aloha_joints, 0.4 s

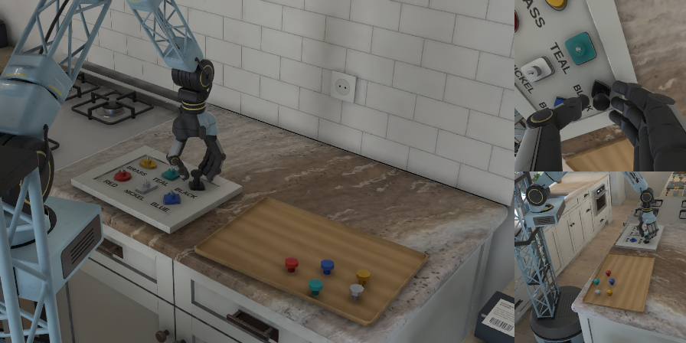R joints 0 49 -9 96 10 35 34, 758 -77 984, 0 -1 -100, 67 -74 1, 38, tips 0 -32 176, 30 29 178, 0 29 178, -30 29 178. Torso joints 679. Camera -863 -718 1913, 85 25 -47, 29 -96 2
[-0.003, 0.859, -0.151, 1.683, 0.180, 0.613, 0.595, 0.25, 0.000, -0.032, 0.176, 0.030, 0.029, 0.178, 0.000, 0.029, 0.178, -0.030, 0.029, 0.178, 0.679]

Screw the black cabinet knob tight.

[0.154, 0.854, 0.060, 1.683, -0.088, 0.608, -0.069, 0.25, 0.000, -0.032, 0.175, 0.030, 0.029, 0.178, 0.000, 0.029, 0.178, -0.030, 0.029, 0.178, 0.679]
